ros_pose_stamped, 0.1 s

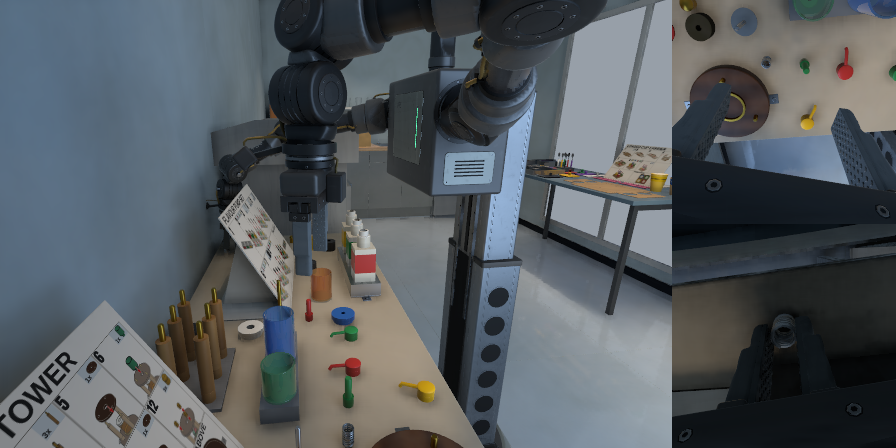R 676 -364 32, 14 1 -99, 7 -100 0, 18. L 417 462 301, 0 0 -100, -33 -94 0, 78. Base. Camera 450 931 486, -13 -95 -29, -99 14 -1
right_pose: {position: {x: 0.6758, y: -0.3637, z: 0.0321}, orientation: {x: -0.997, y: -0.036, z: -0.071, w: 0.003}}
right_gripper: {position: 0.0184}
left_pose: {position: {x: 0.4175, y: 0.4617, z: 0.3008}, orientation: {x: 0.986, y: -0.168, z: 0.000, w: 0.001}}
left_gripper: {position: 0.0776}
base: {forward: 0.0000, left: 0.0000, turn_left: 0.000}

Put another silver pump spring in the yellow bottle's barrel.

right_pose: {position: {x: 0.6759, y: -0.3629, z: 0.0389}, orientation: {x: -0.997, y: -0.036, z: -0.070, w: 0.003}}
right_gripper: {position: 0.0133}
left_pose: {position: {x: 0.4176, y: 0.4621, z: 0.3006}, orientation: {x: 0.986, y: -0.168, z: 0.000, w: 0.001}}
base: {forward: -0.0001, left: 0.0000, turn_left: 0.000}
